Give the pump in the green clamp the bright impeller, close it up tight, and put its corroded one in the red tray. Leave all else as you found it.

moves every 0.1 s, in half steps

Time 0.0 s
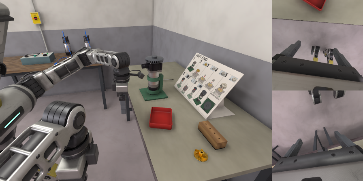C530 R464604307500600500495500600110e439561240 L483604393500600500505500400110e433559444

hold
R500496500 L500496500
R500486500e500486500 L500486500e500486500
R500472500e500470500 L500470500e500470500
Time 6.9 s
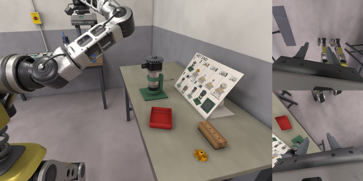C530 R436540443500600499401500512060e485514399 L309559431500600500599500488060e255527390

R502500499 L501500502 B502500555
B502500550
B502500545
B502500540
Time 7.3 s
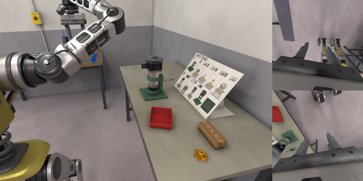C530 R421540452500600499400500496060e476514416 L297559421500600500600500504060e250527372

B501500535
B501500529
B501500524
R503500501 L501500502 B501500518
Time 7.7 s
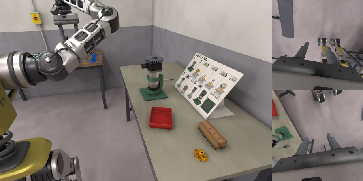C530 R411540456500600500401500487060e469514426 L291559414500600500599500513060e248527360

B500500512
L503500501 B500500506
B501500500
B505500493
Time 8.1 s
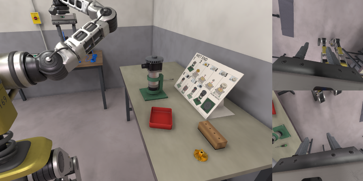C530 R409540457500600500401500485060e468514428 L290559413500600500599500515060e248527358

B509500486
B514500479
B518500473
B522499467
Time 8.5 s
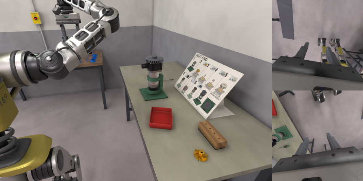C530 R413540460500600500400500491060e471514428 L292559423500600500600500509060e247527371

R503500501 L501500502 B526499460
B530499454
B533498449
L499500503 B536498444
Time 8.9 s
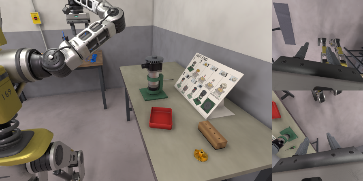C530 R425540466500600500400500504060e477514426 L299559446500600500600500496060e248527401

B540498439
R500500500500502500500 B543497434
B545497430
B547497427
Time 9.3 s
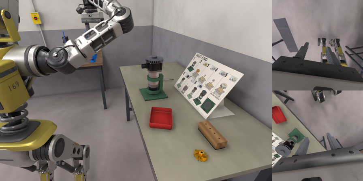C530 R443540472500600500403500525060e486514422 L316559477500600500597500476060e256527443

B549497424
B551496421
L503500501500502500500 B553496419
R502502499 B554496417
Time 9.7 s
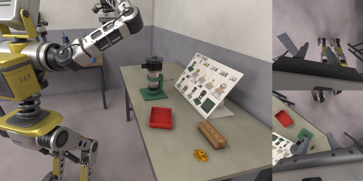C530 R466540474500600500412500547060e496514415 L344559510500600500588500453060e278527491

L502500499500500500500 B554496417
B554495417
B554495417
R502500499 B553496417
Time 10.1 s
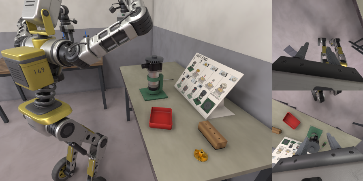C530 R490540470500600500427500568060e504514405 L381559535500600500573500432060e313527534

B552496418
B551496421
B550497423
B548497426
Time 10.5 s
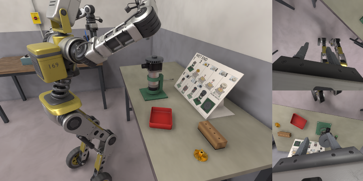C530 R511540460500600500446500584060e509514394 L422559550500600500554500416060e355527566

L498500501 B546497430
B543497434
R500500500 B540498438
B537498442
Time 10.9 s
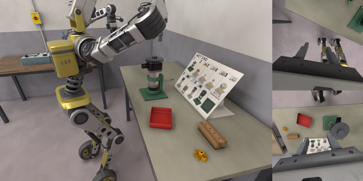C530 R527540449500600500464500593060e511514384 L458559555500600500536500407060e395527584

B534499448
B530499454
B526499459
L497498499 B522499465
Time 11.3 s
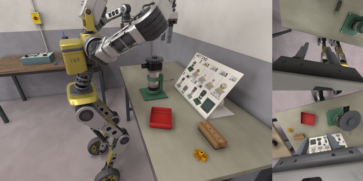C530 R536540439500600500478500598060e511514377 L483559554500600500522500402060e426527592

R500500500 B518499472
B514500479
L498500501 B510500485
R499498503500498500500 B506500491
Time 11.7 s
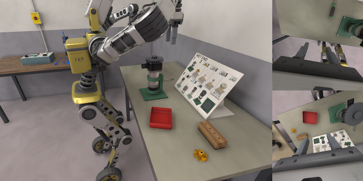C530 R540540433500600500485500599060e511514374 L495559552500600500515500401060e441527594

hold
hold
hold
hold
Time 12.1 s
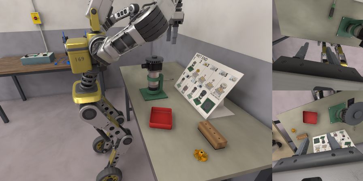C530 R541540433500600500485500599060e511514374 L496559552500600500515500401060e442527594

L500500500
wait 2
L521498496500524500496
L546498490500552500500
L568496484500576500500
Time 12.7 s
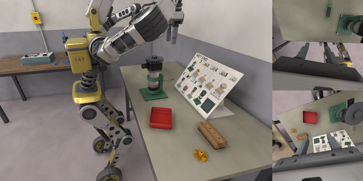C530 R540540433500600500485500599060e511514374 L501559551500600500496500400056e446526593

L582494483502594499500
L588494481502602499500e572482463
L590496480500604500500e567476457
L591494479500604500500e568486454
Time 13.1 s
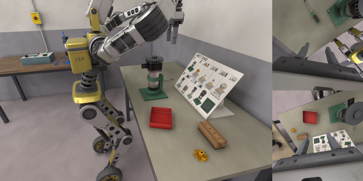C530 R541540433500600500485500599060e511514374 L519558547499600500429499429056e462523585

L591496482501604497500e568496451
L588504481501604497500
L582518483501602497500
L573546484502602499500
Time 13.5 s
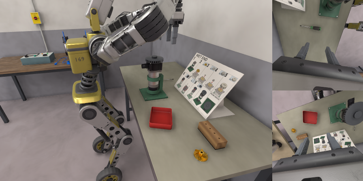C530 R541540433500600500485500599060e511514374 L538559543499600499400499500056e477525574

L563574488502600499500e541532468
L547598491501592497500
L533612495499580498500
L521622496499570498500
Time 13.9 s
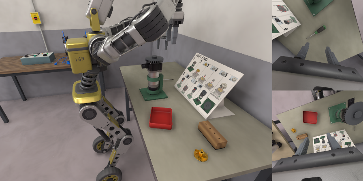C530 R541540433500600500485500599060e511514374 L549579541499600500423500564056e484534570

L513624499501560497500
L504622500502552499500
L501622502500548500500
L500622500499546498500
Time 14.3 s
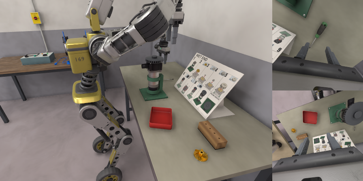C530 R541540433500600500485500599060e511514374 L551602540499600500452500588056e485549570

L500616500499542498500
L500592500502534499500
L500566500502524499500
L500534500500512500500
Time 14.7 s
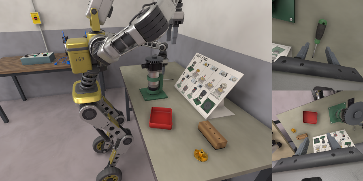C530 R541540433500600500485500599060e511514374 L551627540500600500481500598056e486559568

L500510500500504500500
hold
hold
hold
L500500500
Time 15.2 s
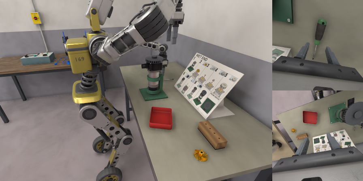C530 R541540433500600500485500599060e511514374 L551628540500600500483500599056e486560568

L500510500e502496499
L497528499
L499542498
L498552501
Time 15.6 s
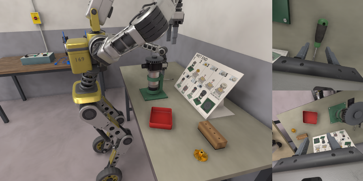C530 R541540433500600500485500599060e511514374 L551635540500600500483500598056e486562567

L500550500
L500544500
L500530500
L500512500499498498500
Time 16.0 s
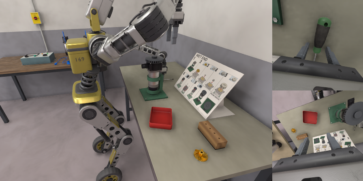C530 R541540433500600500485500599060e511514374 L550643540500600500483500598056e486567565

L500502500
L500500500500500500500
L500500500500500500460
L500500500500500500460
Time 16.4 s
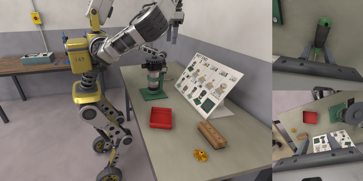C530 R541540433500600500485500599060e511514374 L551643540500600500482500598028e486567565

L500500500500500500460
hold
hold
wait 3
R497494525507516503500 L500470500
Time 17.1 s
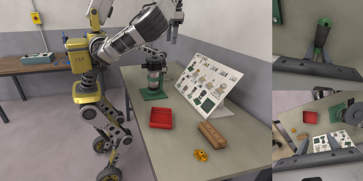C530 R541540434499600501486499599060e511514374 L550642540500600500482500598026e486567565

R496488553516532506500 L500436500
R492484569520542509500 L501404502
R492482576522546512500e507478526 L500386500e498440518
R492480579523548516500 L500376500e501432513
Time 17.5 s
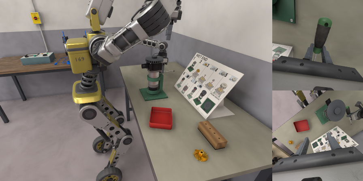C530 R539536449494598517519485597060e513511379 L551620540501600500482500598026e485557569

R492480579522548519500 L498376501
R493480581520548520500 L500378500
R493480581521548522500 L500376500498498501500
R492480579521546525500e507484526 L498376497497494499500
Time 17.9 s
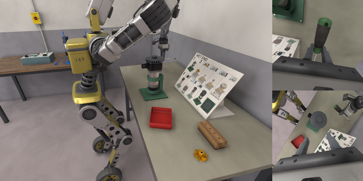C530 R537532467487593535555477580060e516508386 L550593540500600499481501598026e485545571

R492480579519546526500e506482527 L496376493497490499500
R492478579518544529500e508486531 L492378491494484499500
R493478578518542531500 L489380486489476498500
R494478580516542532500 L484386479482462498500
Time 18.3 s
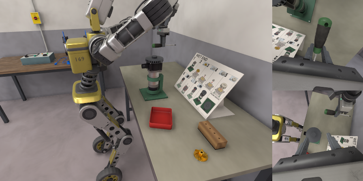C530 R536527484482584552583485554060e517504393 L548566538503600493466508594026e484533570

R493478578515540533500 L478398474476450499500e483460506
R493480566515534531500 L472422468469438501500e474474519
R495486551512526526500 L468448461463430505500e468492532
R498492530507514515500 L467470457459426510500
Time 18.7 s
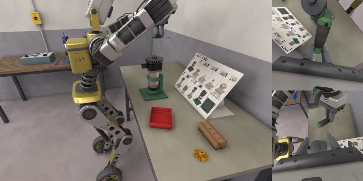C530 R534523498478574563594500533060e519503399 L542551530510595472426526562026e478527574

L466482455455424515500
L465488456452426522500
L463486457452430526500e458518539
L466486458451434531500e456516535
